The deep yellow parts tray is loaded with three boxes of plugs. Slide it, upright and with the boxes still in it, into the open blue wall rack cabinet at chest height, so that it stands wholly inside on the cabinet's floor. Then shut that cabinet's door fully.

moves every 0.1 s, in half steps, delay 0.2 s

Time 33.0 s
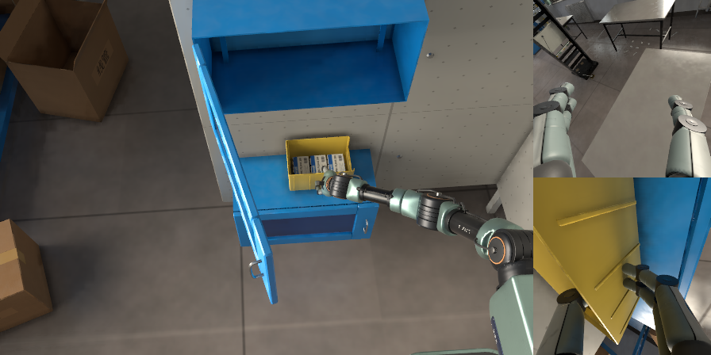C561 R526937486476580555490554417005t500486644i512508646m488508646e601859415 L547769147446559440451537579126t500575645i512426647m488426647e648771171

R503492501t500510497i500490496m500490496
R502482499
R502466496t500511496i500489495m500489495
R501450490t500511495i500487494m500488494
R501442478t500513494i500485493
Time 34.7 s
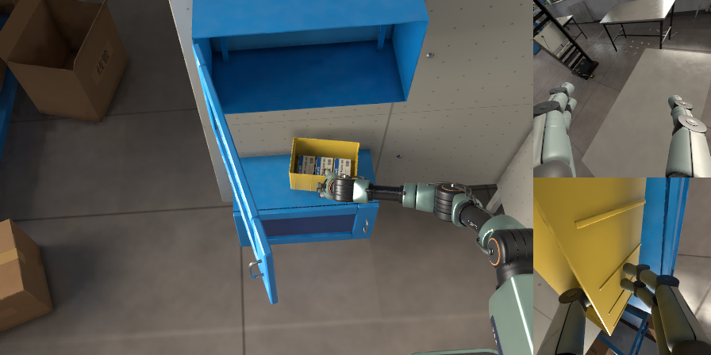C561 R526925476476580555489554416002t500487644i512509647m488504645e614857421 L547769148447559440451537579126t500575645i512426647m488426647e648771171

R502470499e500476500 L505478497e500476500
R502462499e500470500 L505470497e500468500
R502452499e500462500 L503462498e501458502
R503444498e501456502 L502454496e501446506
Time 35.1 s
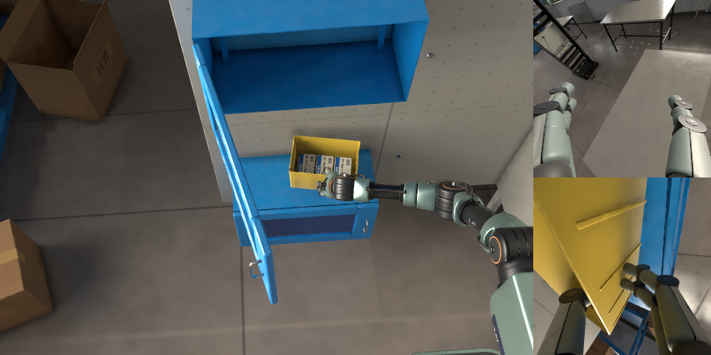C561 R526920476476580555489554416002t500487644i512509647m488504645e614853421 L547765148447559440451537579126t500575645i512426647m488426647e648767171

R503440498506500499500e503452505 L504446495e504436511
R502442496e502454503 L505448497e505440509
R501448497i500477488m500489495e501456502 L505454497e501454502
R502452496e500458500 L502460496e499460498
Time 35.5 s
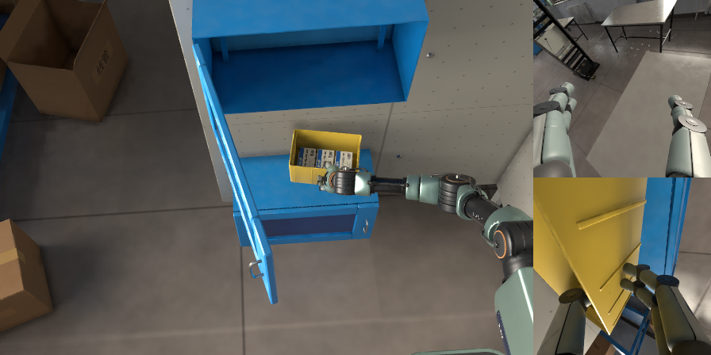C561 R526909476476580555489554417002t500487644i512509647m488504645e614843422 L547754148447559439451537579126t500575645i512426647m488426647e649754173

R502452496e500458500 L502460496e499458498
R503450498e501456502 L504458495e500456500
R503452498e500458500 L505458497e499460498
R502450499e500458500 L505458497e499458498
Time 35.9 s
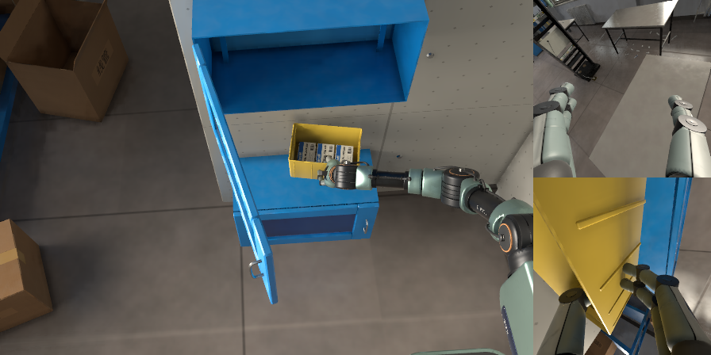C561 R526901476476580555489554417002t500487644i512509647m488504645e614834421 L547745148447559440451537579126t500575645i512426647m488426647e649745173

R501448497e501456502 L505456497e501454502
R501448497e501456502 L504456495e501454502
R503454498t500521489m500490496e500458500 L504462495e499462498
R503452498e501458502 L504460495e498458501
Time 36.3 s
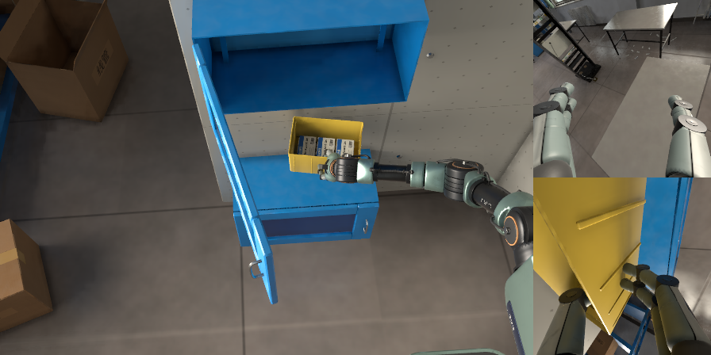C561 R526890476476580555489554417002t500487644i512509647m488504645e614825422 L547735148447559440451537579126t500575645i512426647m488426647e649736173

R502450496e501458502 L504458495e500458500
R502448496e501456502 L505456497e500456500
R503450498e500458500 L505458497e500456500
R503452498e500458500 L505460497e499460498
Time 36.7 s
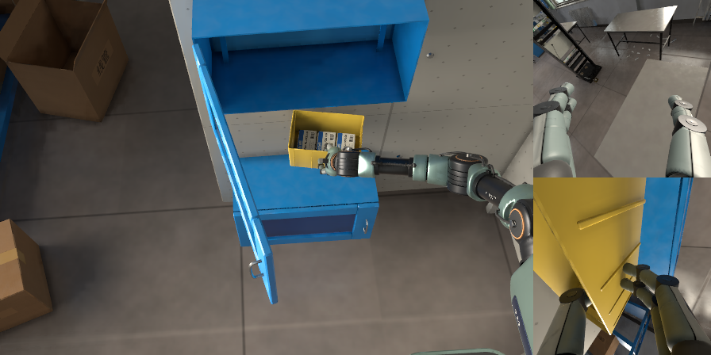C561 R526882476476580555489554417002t500488644i512509647m488504645e614816422 L547727148447559440451537579126t500575645i512426647m488426647e649728173

R502450496e500456500 L504458495e498456501
R502450496e500458500 L504458495e498456501
R501452497e500458500 L504460495e499460498
R503450498e500458500 L505458497e500458500
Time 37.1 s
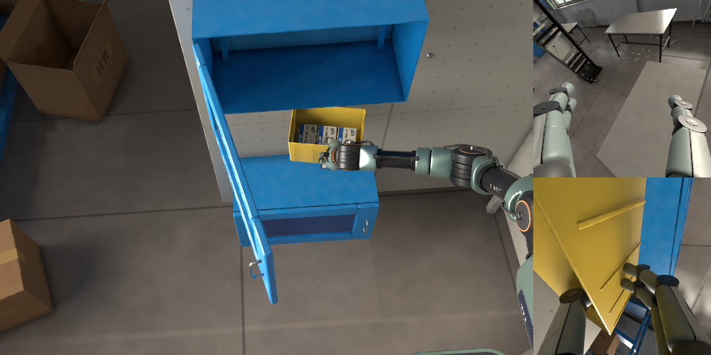C561 R526873476476580555489554417002t500488644i512509647m488504645e614806421 L547718148447559440451537579126t500575645i512426647m488426647e649718173

R502448496e501456502 L505456497e501454502
R503450498t500520488i500476487m500490496e500456500 L504458495e498456501
R503452498e499458498 L504460495e497460499
R502456496e499460498 L504462495e497466495
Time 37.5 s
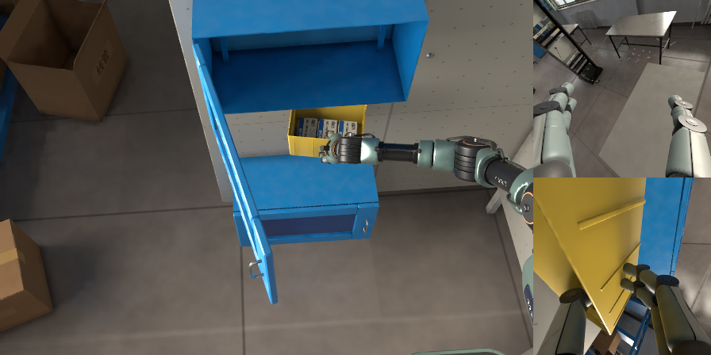C561 R526864476476580555489554417002t500488644i512509647m488504645e614798421 L547709148447559440451537579126t500575645i512426647m488426647e649710173

R501462497e497464495 L504470495e493478488
R502472496e498474497 L504480495e495486491
R502480496 L504490495e499490498
hold
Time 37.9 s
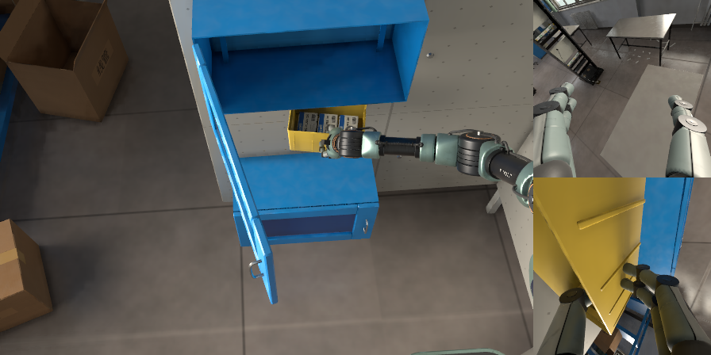C561 R526858476476580555489554417001t500488644i512509647m488504645e614790420 L547702148446559440451537579126t500575645i512426647m488426647e648705171

hold
hold
hold
hold
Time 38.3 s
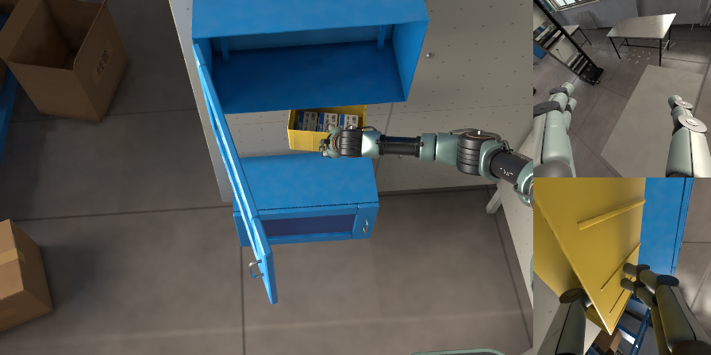C561 R526858476476580555489554417001t500488644i512509647m488504645e614790420 L547702148446559440451537579126t500575645i512426647m488426647e648704171

R502482480505498501500
R503474466504496502500
R504470456503494501500i500476486m500491496 L507500496
R507468452503494501500
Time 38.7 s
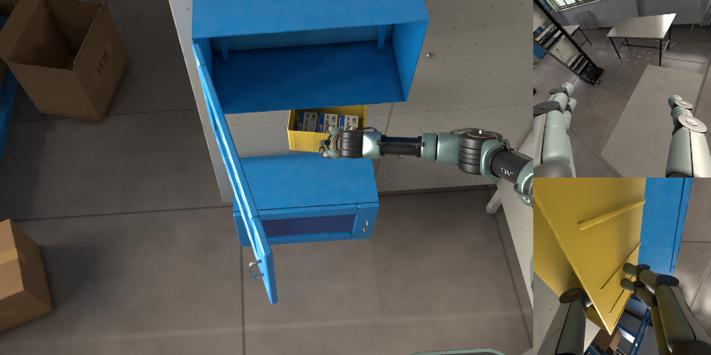C561 R526856473475580555490554416001t500488644i512509647m488504645e616789421 L546702148447559440451537579126t500575645i512426647m488426647e648704171

R507466449503494501500
R507464449504494500500
R507466449504494500500
R508464447504494500500
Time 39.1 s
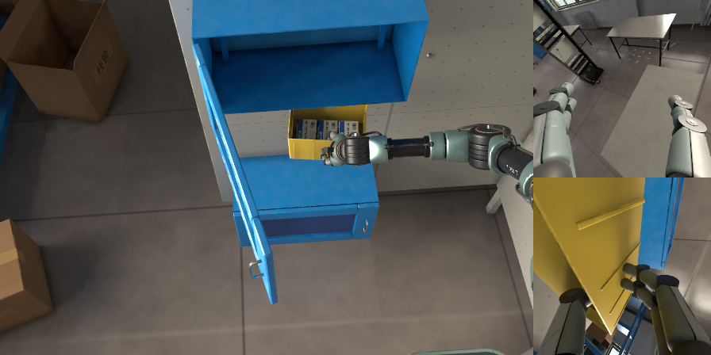C561 R527850461472580553494553416001t500488644i512509646m488504645e621787424 L547702148447559440451537579126t500575645i512426647m488426647e648704171

R511460445504494500500
R512456442504494500500
R514454436504494500500
R515450431504492500500
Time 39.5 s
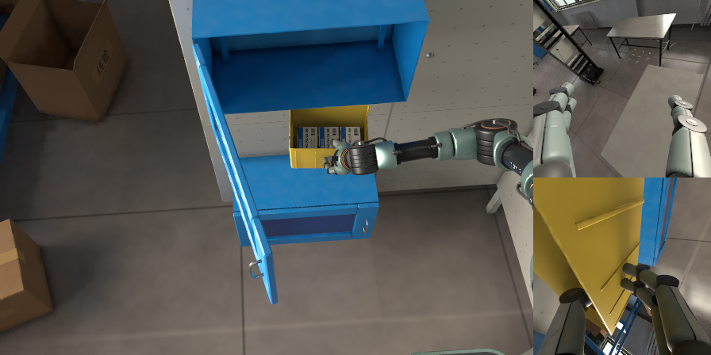C561 R528844451470580552498553415001t500488644i512508646m488504645e625785426 L547702148447559440451537579126t500575645i512426647m488426647e648704171

R517442427504492500500
R518434424504492500500m500492497
R518426424504490500500
R520420423504490500500
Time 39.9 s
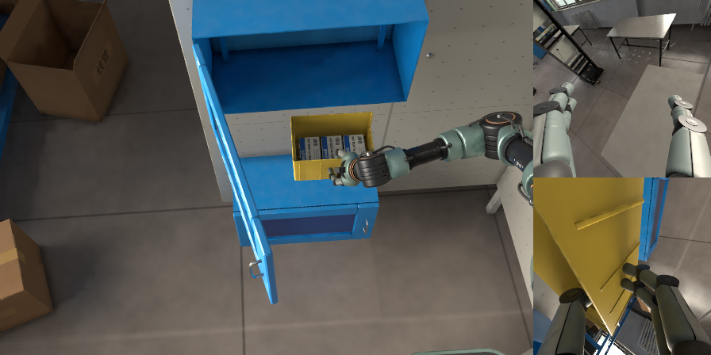C561 R531833436467580550503553416001t500488644i512508646m488504645e627782429 L547702148447559440451537579126t500575645i512426647m488426647e648704171

R518412429504488500500
R514404436503488501500
R507394449504488500500
R500390461505488501500
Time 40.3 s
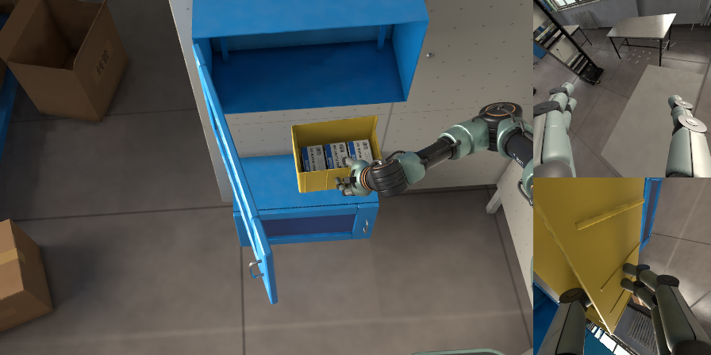C561 R533816420463581546510553416001t500488644i512508646m488505645e624775432 L547702147447559440451537579126t500575645i512426647m488426647e648704171

R494384474505488501500
R490384487503490501500
R484388505503492501500
R479394519505492501500
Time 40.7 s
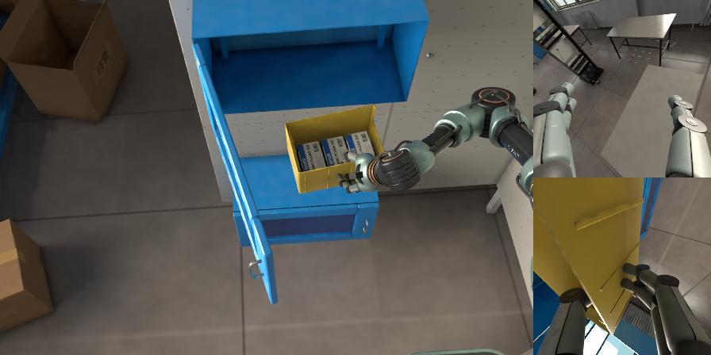C561 R531794413460581543517553417001t500488644i512508646m488505645e616765436 L547702147447559440451537579126t500575645i512426647m488426647e648704171

R475418536
R470442552
R464468570504504502500
R461486583504506502500
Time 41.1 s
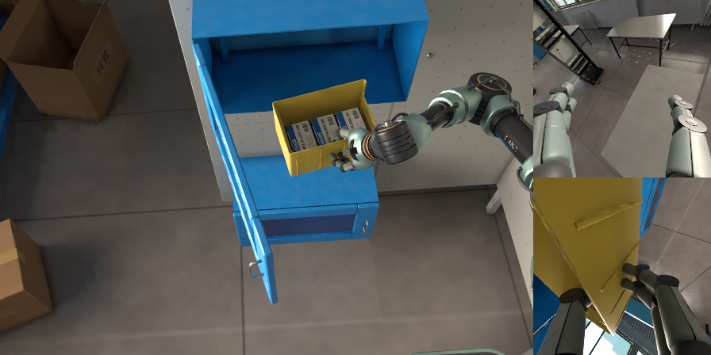C561 R525777420459581542520553418001t500488644i512508646m488505646e611757438 L547702147447559440451537579126t500575645i512426647m488426647e648704171

R461502592504508502500
R469510590506508503500
R479512587506508503500
R487508580505508501500
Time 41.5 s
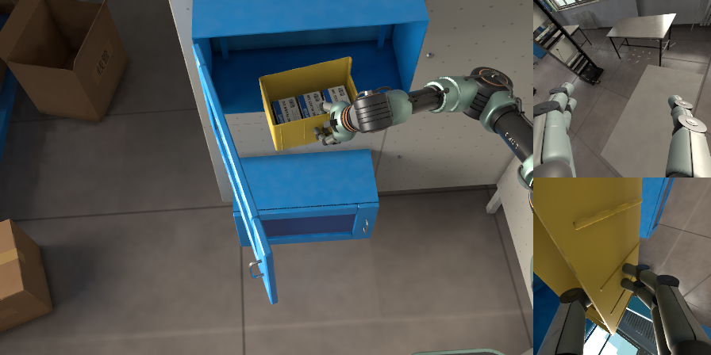C561 R515779442461581544515553417001t500488644i512508646m488505646e611755439 L547702148447559440451537579126t500575645i512426647m488426647e648704171

R493506571505508501500
R496504560505508504500
R501500548506506503500
R501494534505504501500
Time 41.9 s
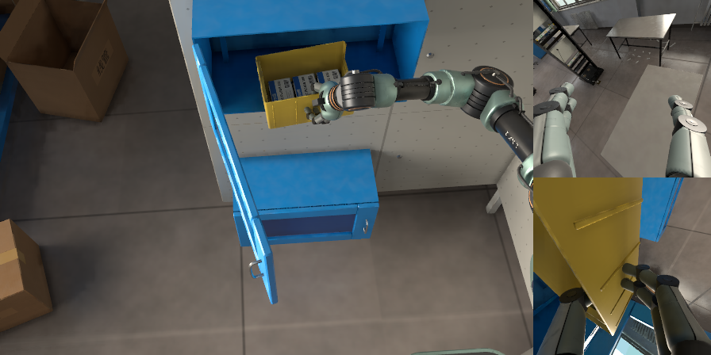C561 R513781456463581546511553416001t500488644i512508646m488505646e611754439 L547702148447559440451537579126t500575645i512426647m488426647e648704171

R505492516
R505492501505502501500
hold
hold
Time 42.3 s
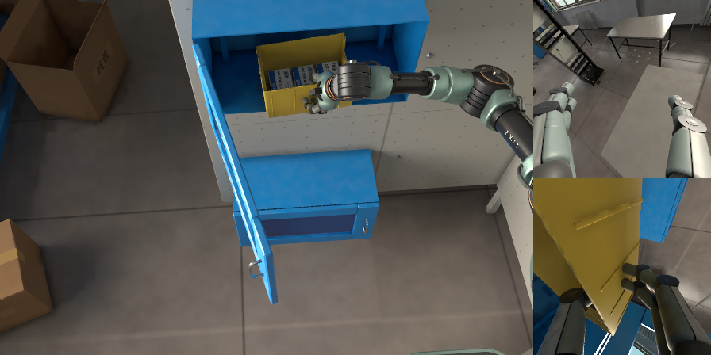C561 R513782461464581547509553416001t500488644i512508646m488505646e611754439 L547702148447559440451537579126t500575645i512426647m488426647e648704171

hold
R505492497504500502500
R506494499
R506498499
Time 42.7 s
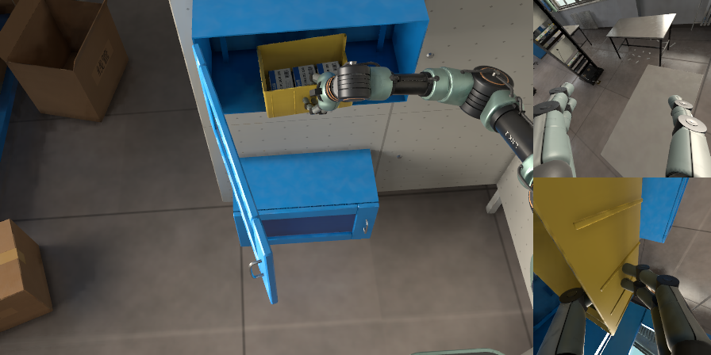C561 R513782461464580547508553416001t500488644i512508646m488505646e611754439 L547702148447559440451537579126t500575645i512426647m488426647e648704171

R505502497
R504504495
R506504494
R507504496
